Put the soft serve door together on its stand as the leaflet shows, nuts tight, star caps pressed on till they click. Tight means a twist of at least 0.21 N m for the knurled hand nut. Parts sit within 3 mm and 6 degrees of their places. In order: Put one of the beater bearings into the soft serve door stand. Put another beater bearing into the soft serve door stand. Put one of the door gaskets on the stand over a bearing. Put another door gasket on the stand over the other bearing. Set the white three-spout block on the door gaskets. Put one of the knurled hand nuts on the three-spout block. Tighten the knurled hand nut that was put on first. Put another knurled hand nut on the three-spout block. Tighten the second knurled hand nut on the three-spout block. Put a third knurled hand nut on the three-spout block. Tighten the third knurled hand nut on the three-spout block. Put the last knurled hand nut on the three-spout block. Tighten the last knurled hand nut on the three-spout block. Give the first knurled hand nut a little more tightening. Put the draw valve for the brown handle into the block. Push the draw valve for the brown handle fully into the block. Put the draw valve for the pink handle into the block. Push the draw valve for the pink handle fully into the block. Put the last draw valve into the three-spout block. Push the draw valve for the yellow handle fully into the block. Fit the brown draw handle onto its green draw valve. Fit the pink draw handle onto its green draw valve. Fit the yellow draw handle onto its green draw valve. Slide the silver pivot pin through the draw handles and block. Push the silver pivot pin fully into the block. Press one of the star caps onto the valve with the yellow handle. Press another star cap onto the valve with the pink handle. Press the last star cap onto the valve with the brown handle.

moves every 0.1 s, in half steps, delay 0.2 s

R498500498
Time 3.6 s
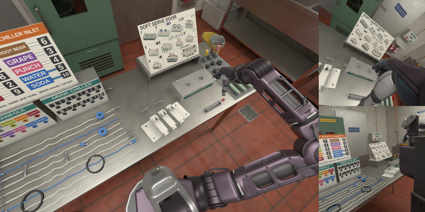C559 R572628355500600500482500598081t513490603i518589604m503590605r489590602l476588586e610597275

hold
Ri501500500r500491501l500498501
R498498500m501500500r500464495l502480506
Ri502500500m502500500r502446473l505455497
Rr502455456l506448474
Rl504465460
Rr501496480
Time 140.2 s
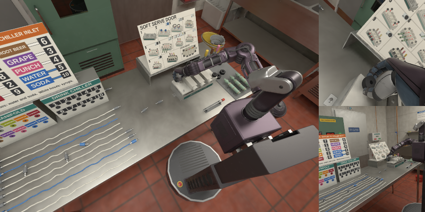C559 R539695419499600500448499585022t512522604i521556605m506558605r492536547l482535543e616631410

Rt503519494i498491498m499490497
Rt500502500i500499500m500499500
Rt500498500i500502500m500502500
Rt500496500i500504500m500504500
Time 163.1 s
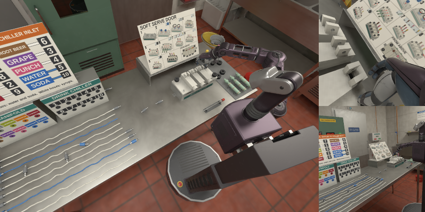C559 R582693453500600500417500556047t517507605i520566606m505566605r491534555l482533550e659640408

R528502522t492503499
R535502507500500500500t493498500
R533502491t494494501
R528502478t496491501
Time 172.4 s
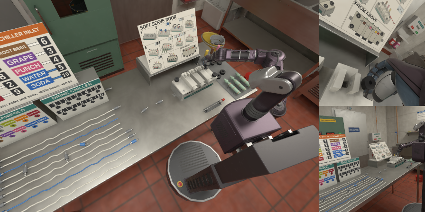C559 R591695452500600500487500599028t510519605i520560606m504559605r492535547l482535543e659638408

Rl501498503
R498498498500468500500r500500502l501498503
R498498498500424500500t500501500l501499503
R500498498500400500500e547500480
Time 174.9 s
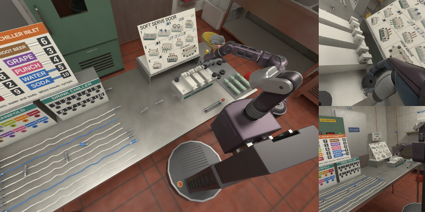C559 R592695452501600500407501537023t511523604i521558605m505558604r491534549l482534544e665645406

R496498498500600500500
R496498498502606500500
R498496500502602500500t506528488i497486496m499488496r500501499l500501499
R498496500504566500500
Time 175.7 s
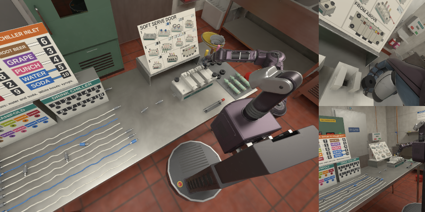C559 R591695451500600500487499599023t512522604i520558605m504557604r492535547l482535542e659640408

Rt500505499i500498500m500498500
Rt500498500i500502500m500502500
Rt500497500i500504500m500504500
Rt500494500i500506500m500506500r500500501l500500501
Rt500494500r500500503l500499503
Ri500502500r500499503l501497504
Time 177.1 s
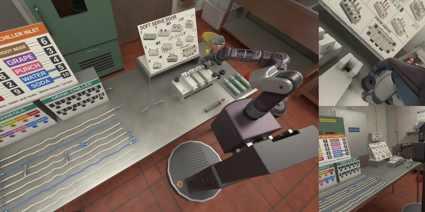C559 R591695452501600499442501581037t512514604i520564605m505563605r492534555l482532548e666641405

R498496500500406502500t500508500i500492500m500493500l500500501
R498498498500396502500t500512500i500488500m500489500
R498498496500400502500m500489500
R498500496500428502500t501503499i499499499m500501499
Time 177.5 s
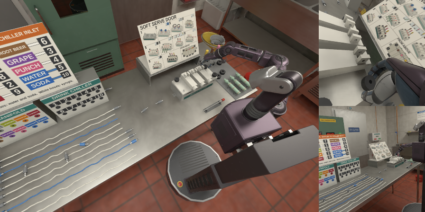C559 R591695452501600500404501529035t512515604i520562605m505562605r492534555l482532549e665645406

R500500496502464500500t502516495i498495498m500496497r500500498l500501499
Rt503529489i498489496m499491495l501500498
Rt503530488i498486496m499488495r500500497
R498498498500500500500t502531487i498483494m499484494l501500498
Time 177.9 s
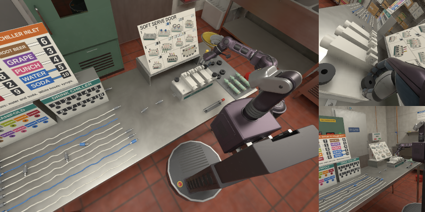C559 R591695452500600500402500479026t513520604i520558605m505558605r492534555l482532550e657649409

Ri498482494r500500498l501500498
Rm500484494r500500498
R498498498i498483495r500500498l500500498
R498498498500532498500
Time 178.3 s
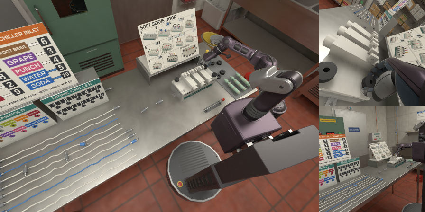C559 R591695452500600500402500478023t513522604i520558605m504557604r492534552l483533547e656650409

R500500498500578498500i497484495r500500498l500500498
R500500498502602500500
R500500498502604500500
R500500500500598502500r500501498l500501499e523460488
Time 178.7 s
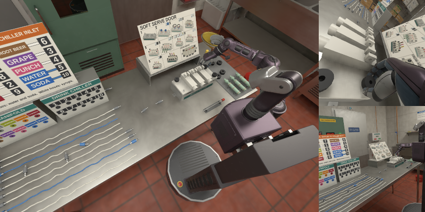C559 R591695452501600500400501502023t513522604i521557605m505557604r492534550l483533545e661648408

R498500500500596502500e508474495
R498500500500594502500
R498500500500602500500
R500500500500610500500r499501499l500501499
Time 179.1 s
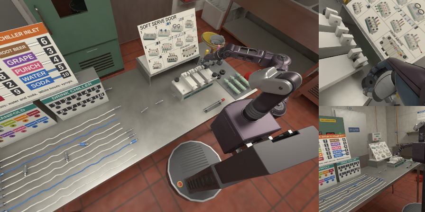C559 R591695451501600500424501565023t512522604i520557605m505557605r492535548l482533544e667642405

R500498500502586500500e455488518
R500498500502544500500
hold
hold
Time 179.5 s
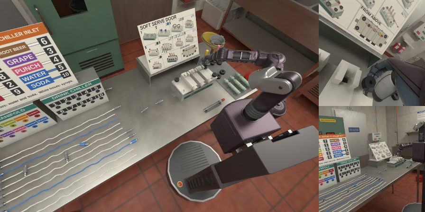C559 R591695451500600500482500598023t512522604i520557605m505557605r491535547l482534543e660641408

R500500498
hold
hold
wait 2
R498498498500500500500
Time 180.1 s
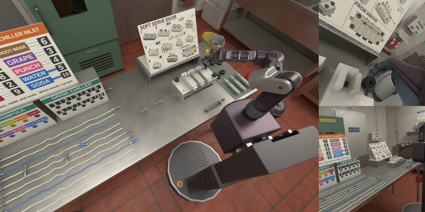C559 R591695451500600500487500599023t511522604i520557605m505558605r491536547l482535543e659640408

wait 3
Rt502520494i499491498m500490497
Rt500504500i500498500m500498500
Rt500498500i500502500m500502500
R500500498t500497500i500504500m500504500
Rt501493499i500507499m500507499r500500501l500500501
Rt501493500i499507500m500507500r500499504l500499503
Rt501495500i499503500m500502500r500499503l500498505
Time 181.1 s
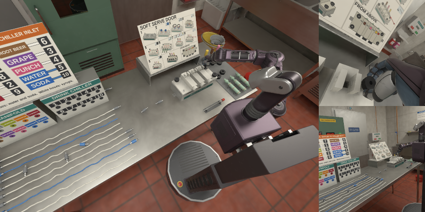C559 R591695451500600500487500599028t511519604i520559605m505560605r491536547l482535543e659640408

Rt501499500r500499506
R498498498500484500500
R500500498500442500500r500499504
R502500500498408500500r500500502l501500501
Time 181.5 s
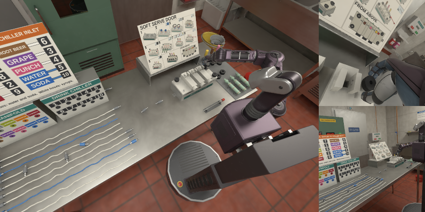C559 R591695451500600500487500599039t512513604i520564605m505565605r491534551l482533547e659640408

R504498500500396500500l501500501
R500496500500400502500m501500500l501500501
R498496500500404502500l500500501
R496498500500404502500l500500501
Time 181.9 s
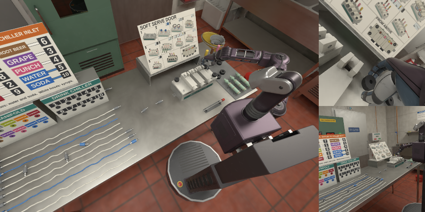C559 R592695451501600499440501580038t512514604i520564605m505564605r491534555l482532548e666642405

R498498500500402502500t500510500i500490500m500490500l500500501
R498498498500394502500t500512500i500488500m500489500e453528520
R498498496500404502500t500511500m500489500
R498500494500436502500t501500500i500498499m500500499
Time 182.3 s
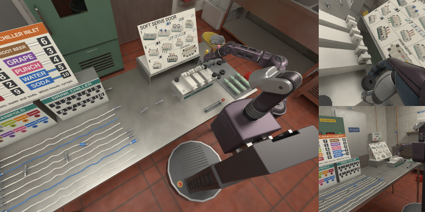C559 R591695452501600500403501526035t512515604i520562605m506562605r491534555l482532549e665646406

R500500494502472500500t501513496i499494497m499496497r500500499l500501499
R502500496502490500500t503526490i498488495m499491494r500500497l501500498
Rt504531487i498484495m499486494
R500498496500500498500l501501498
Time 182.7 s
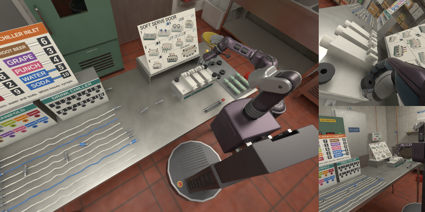C559 R591695452499600500402499479025t512520605i520558605m505557605r491534555l482533549e657649409

Rt504530487i498481494m500484494r500500498l501500498
Rr500500498
R498498496500506500500r500500498l500500498
R500498496502542498500r500500498l500500498
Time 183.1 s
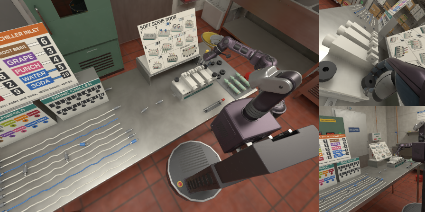C559 R591695452500600500402500478022t512523604i519558605m504557605r491534552l483533547e656649409

R502498496502584498500e561474479
R502498496502604498500t506531487r500500498l500501498
R500500496500604500500
R500500496500598502500
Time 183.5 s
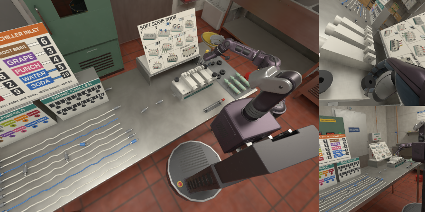C559 R591695452501600500400501505022t510522604i520557605m505556605r492534550l482533545e662647407

R500498496500594502500t509530487r500501499l500501499
R500498498502596500500
R500498498502606500500
R500498498502610500500
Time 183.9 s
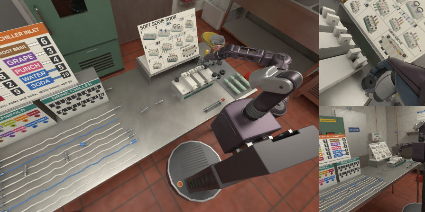C559 R591695452500600499426501567021t508523604i520557605m505557605r492534549l482534543e667641405

R498498500502578500500t513530487r500501499
R500496500502536500500
Rt517530487i497485495
Rt518531486
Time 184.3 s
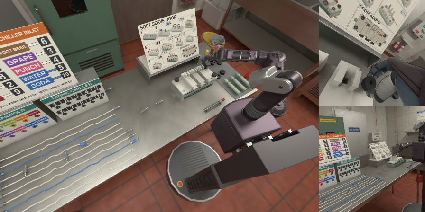C559 R591695452500600500483500599020t504523603i521555605m505556605r492535548l482535543e660640408

R500498498500500500500
Rt519531486
hold
Rt519531485i496484494m499484493
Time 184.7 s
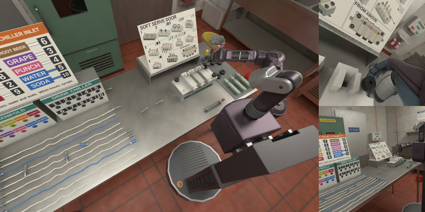C559 R591695452499600500486500599020t505523603i521555605m505556605r492536547l482535543e659640408

hold
Rt513523491i497488496m499489495
Rt504507499i499496499m500497499
Rt500499500i500501500m500501500
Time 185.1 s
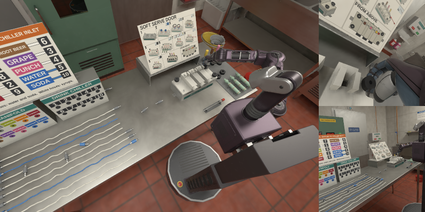C559 R591695452499600500485500599020t506523603i521556605m505556605r492536547l482535543e660640408

Rt500497500i500504500m501504500
Rt501494500i500505500m500506500
Rt505490500i500511500m500511500r500499504l501498502
Rt506491501i499507500m500506500r500499503l500498504
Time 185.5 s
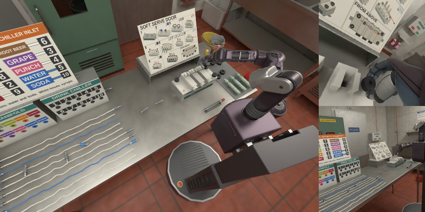C559 R591695452499600500486500599024t505521603i521557605m505558605r492536547l482535543e660640408

Rt505496501r500499506l500499503
Rt503500501i499500500r500499504l500500505
Rt502501500r500499504
R500494498r500500502
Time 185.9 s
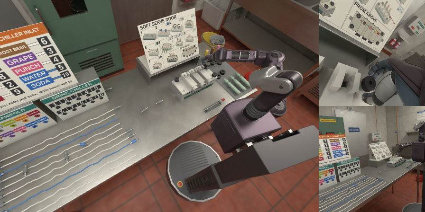C559 R591695452499600500486500599042t510512604i520566605m505566605r492534551l482533546e659640408

R502478500500498500500r500500502
R509462509500492500500t501499500i500501500m500501500l500500501
R531462538500478500500
R555474566500462500500
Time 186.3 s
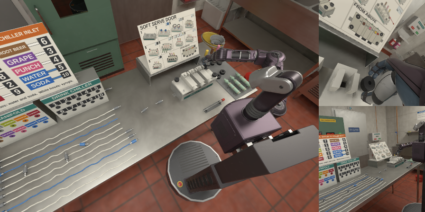C559 R591693452499600500486500599041t512513604i520566605m505566605r492534555l482533549e660639408

R573486582500452500500
R577494586500448500500
R575506588502448498500
R569522583504452500500
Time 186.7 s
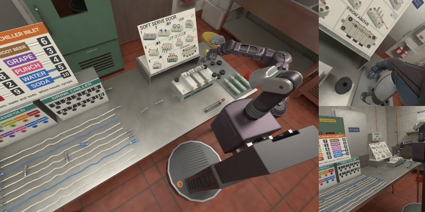C559 R601688463499600499464501593042t513512604i520566605m505567605r492534556l482533550e667639405

R549554558504466500500
R531578534502480500500e479544512
R513576511
R502552502
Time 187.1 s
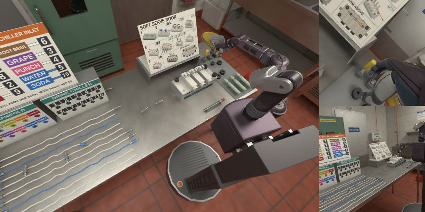C559 R615693479499600500437500578042t513512604i520567605m505567605r492534556l482533550e666645406

R498524496
R500508496
hold
hold
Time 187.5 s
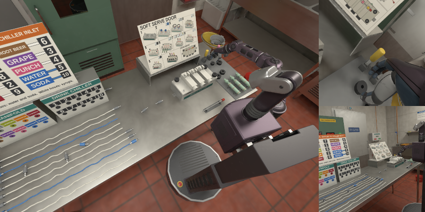C559 R616704481500600500434500575042t513512604i520567605m505567605r492534556l482533550e663651407

R498500498
R498508498502498500500e496498502
R498520498
R498530498
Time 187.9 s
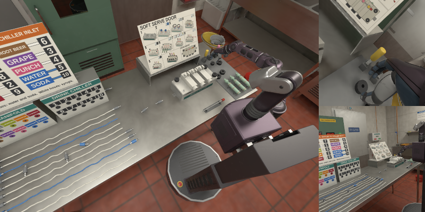C559 R616705481500600500434500575042t513512604i520567605m505567605r492534556l482533550e664651406

R498536496500498498500
R498528498
R498520496
R498510498
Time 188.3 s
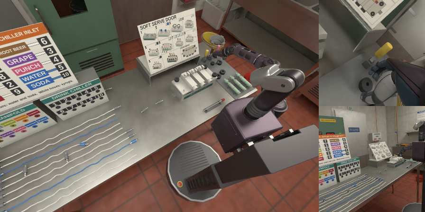C559 R616711481501600500433500574042t513512604i520567605m505567605r492534556l482533550e662653407

hold
hold
Rt500506500i500494500m500494500
Rt500512500i500488500m500488500
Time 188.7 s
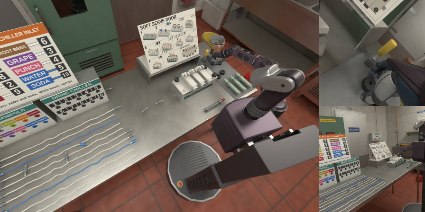C559 R616714481501600500433500574042t513512604i520567605m505567605r492534556l482533550e661654407

Rt500512500i500488500
Rt500511500m500490500
Rt500501499i499499499m500499499
Rt501507498i499497499m500498498r500500498l500500499
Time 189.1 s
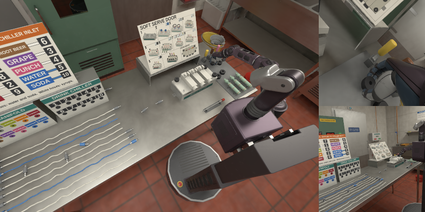C559 R616713481501600500433500574026t513519605i520557606m505558606r492534556l482533550e661654407

Rt501513496i499494498m500495497l501500498
Rt501515496m500494498r500500497
Rt501515496i499492498m500493498l501500498
Rr500500498l500500498
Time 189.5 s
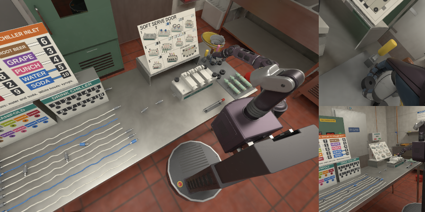C559 R616714481501600500433500574025t513520604i520557605m505558605r492534554l482533549e661654407

Rm500492498r500500498l500500498
Rr500500498l500500498
hold
Rt502514497r500500498l500500498
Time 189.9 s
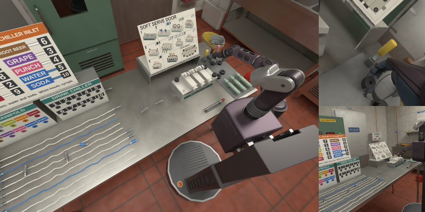C559 R616714481501600500433500574025t512520604i520557605m506558605r492534552l482533546e661654407

R500486496
R500468496
R498442494r500501498l500501499
R495416492500498500500
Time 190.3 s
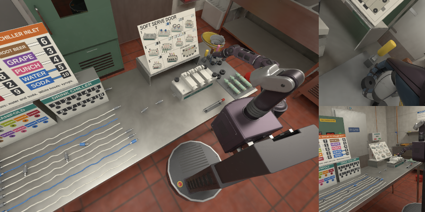C559 R616712481501600500433500574025t513520604i520557605m506557605r492534549l482533544e662654407

R492402477500494500500
R488400455500486500500
R482418429500478500500r499501499l500501499e544456476
R477442408500470500500
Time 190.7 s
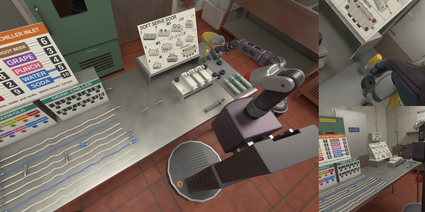C559 R615696478500600501431500572025t513520604i520557605m506557605r492534548l482534544e665647406

R471468392498464500500
R471484386498462500500
R471492386498462500500
R471494384498460500500
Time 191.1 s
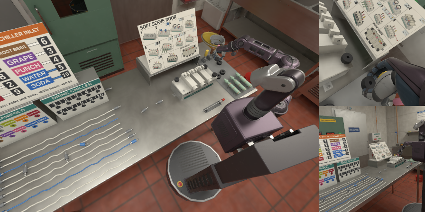C559 R611685460501600501418500557025t513520604i520557605m506557605r491535547l482535543e675641400

R469494382498460500500
R469494384498462500500e521496482
R463494387498460500500e511490489
R455494387498456500500
